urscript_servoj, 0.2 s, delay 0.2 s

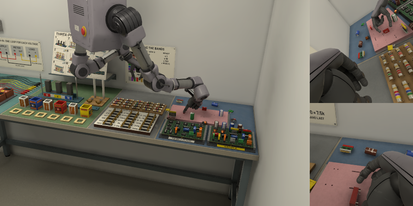R joints 23 -1 59 41 -67 -31, 526 -115 26, -29 40 -87, 86 50 -6, 29, tips 15 16 124, 23 77 126, 5 43 74, -11 40 66, -27 38 59. L joints -14 2 128 22 -82 -31, 370 214 157, 0 0 -100, -82 57 0, 18, tips 15 -30 124, 22 -63 125, 5 -63 125, -11 -40 66, -27 -38 59. Torso joints 608. Base. Camera -630 -1355 844, 54 73 -42, 81 -58 3
servoj([0.4012, -0.0241, 1.0294, 0.7156, -1.1668, -0.5332]) # right
rq_move(178) # right
set_thumb([0.015, 0.016, 0.124]) # right
set_index([0.023, 0.077, 0.126]) # right
set_middle([0.005, 0.043, 0.074]) # right
set_ring([-0.011, 0.040, 0.066]) # right
set_little([-0.027, 0.038, 0.059]) # right
servoj([-0.2385, 0.0312, 2.2319, 0.3796, -1.4391, -0.5369]) # left
rq_move(208) # left
set_thumb([0.015, -0.030, 0.124]) # left
set_index([0.022, -0.063, 0.125]) # left
set_middle([0.005, -0.063, 0.125]) # left
set_ring([-0.011, -0.040, 0.066]) # left
set_little([-0.027, -0.038, 0.059]) # left
set_torso([0.608])
set_base([0.000, 0.000, 0.0000])

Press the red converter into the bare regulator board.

servoj([0.4196, -0.0306, 0.9554, 0.7127, -1.1224, -0.5191]) # right
set_index([0.023, 0.076, 0.125]) # right
set_middle([0.005, 0.044, 0.073]) # right
set_little([-0.027, 0.037, 0.059]) # right
set_thumb([0.015, -0.031, 0.124]) # left
set_ring([-0.012, -0.041, 0.066]) # left
set_little([-0.027, -0.037, 0.059]) # left
set_base([0.000, 0.000, -0.0001])
